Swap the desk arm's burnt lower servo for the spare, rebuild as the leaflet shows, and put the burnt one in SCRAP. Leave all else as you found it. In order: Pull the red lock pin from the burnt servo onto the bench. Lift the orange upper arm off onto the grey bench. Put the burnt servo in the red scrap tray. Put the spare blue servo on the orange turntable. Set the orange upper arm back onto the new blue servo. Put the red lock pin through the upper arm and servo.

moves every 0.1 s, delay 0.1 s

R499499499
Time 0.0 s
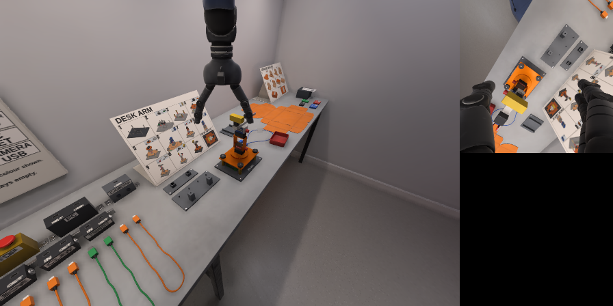C538 R494560372500600499400500507153t500408677i515590678m485590678e596471331 E504538

E509499
E533498
E566495
E599493
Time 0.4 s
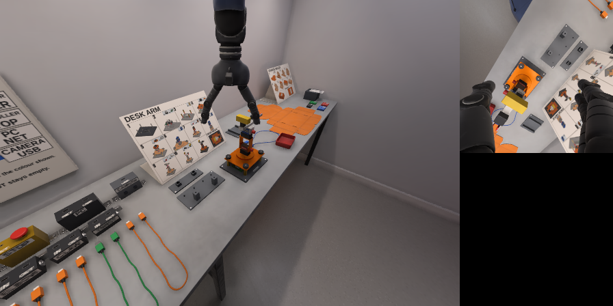C538 R500560372500600499401500511153t500408677i515590678m485590678e601471327 E506538

E622491
E631490
E624491
E602493
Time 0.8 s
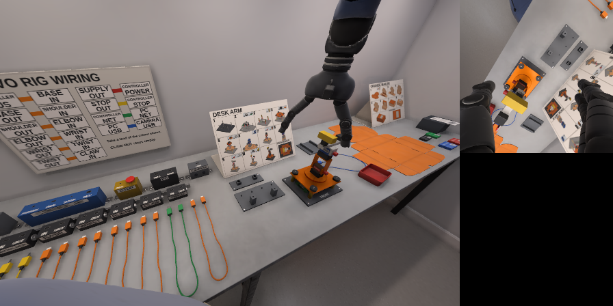C536 R565561356499600500416500555153t500408677i515590678m485590678e635472271 E533536

E568495
hold
hold
hold
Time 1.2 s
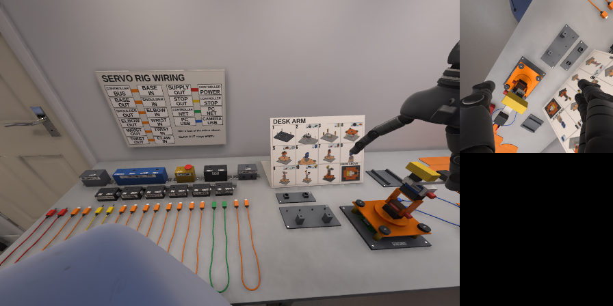C534 R607561325499600500441500581153t500408677i515590678m485590678e642472220 E554534

hold
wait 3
E512494
E538479
E570462
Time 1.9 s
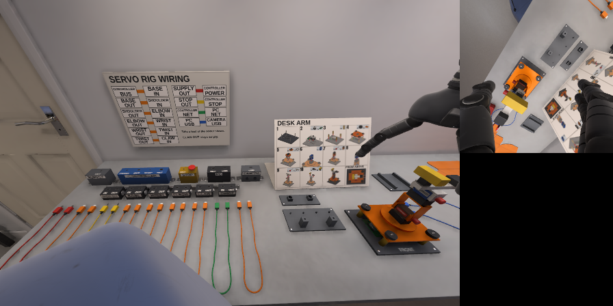C534 R610562321499600500444500583153t500408677i515590678m485590678e641473215 E556534

E595448
E602444
E588452
E557469
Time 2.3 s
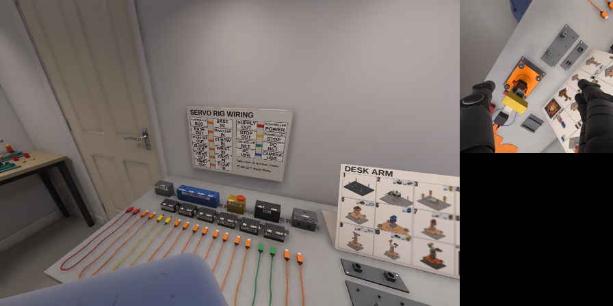C522 R638567273499600500479500598153t500408677i515590678m485590678e627478163 E578522

hold
hold
hold
hold
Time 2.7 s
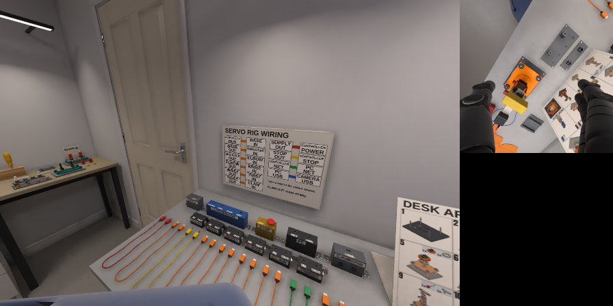C517 R643569253499600500493500600153t500408677i515590678m485590678e617479146 E586517

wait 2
E499500
E491500
E475500
E454500
E431500
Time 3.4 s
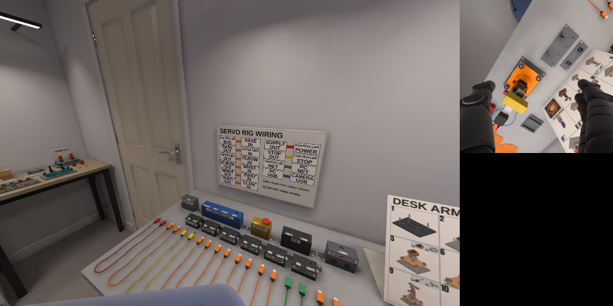C517 R642569257499600500490500599153t500408677i515590678m485590678e619480150 E584517

E409500
E387500
E368500
E352500
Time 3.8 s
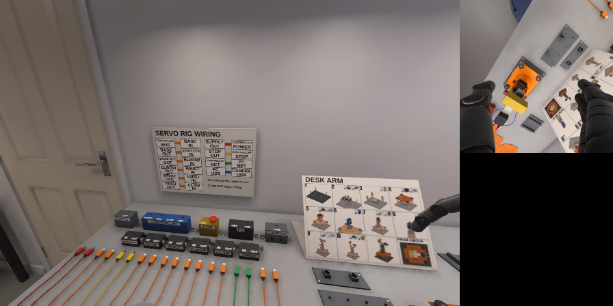C517 R617569312499600500450500587153t500408677i515590678m485590678e640479205 E560517

E338500
E327500
E319500
E314500
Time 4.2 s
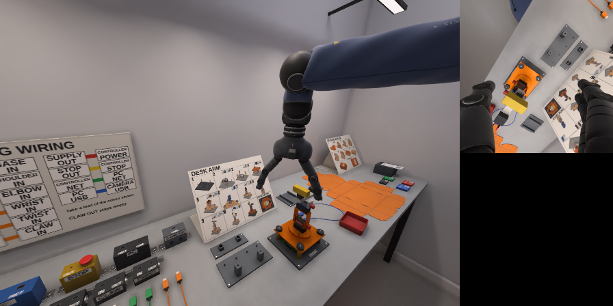C517 R534569367499600499406500534153t500408677i515590678m485590678e621479299 E520517

E313500
E316500
E322500
E332500
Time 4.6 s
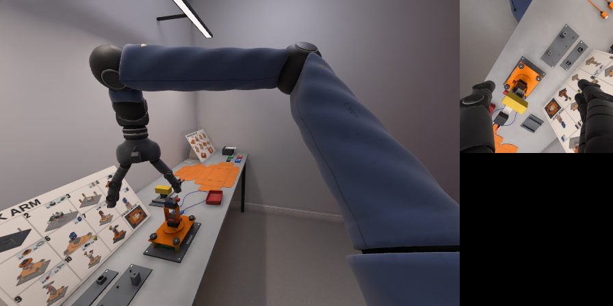C518 R435569355500600499406500465153t500408677i515590678m485590678e544479360 E479517

E345500
E360500
E378500
E398500
